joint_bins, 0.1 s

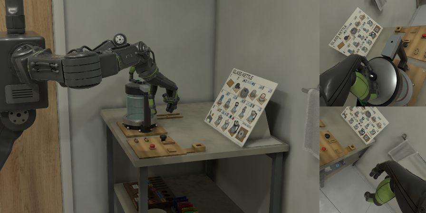R joints 108 76 -104 123 73 -61 40, 450 -284 242, 0 0 -100, 98 22 0, 45, tips 15 17 124, 23 77 125, 7 77 125, -10 40 66, -21 39 60. L joints 51 36 -14 77 59 -91 -27, 584 327 207, -1 0 -100, -80 59 1, 17, tips 17 -24 108, 18 -67 108, 6 -44 63, -10 -43 56, -22 -42 51. Torso joints 455. Base. Camera -105 -1671 623, 36 90 -24, 93 -37 0

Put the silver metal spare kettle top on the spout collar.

128 128 128 128 128 128 128 119 128 128 128 128 128 128 128 128 128 128 128 128 128 128 128 128 128 128 128 128 128 128 59 128 128 128 129 129 129 128 128 129 128 128 131 129 129 131 128 128 128 128
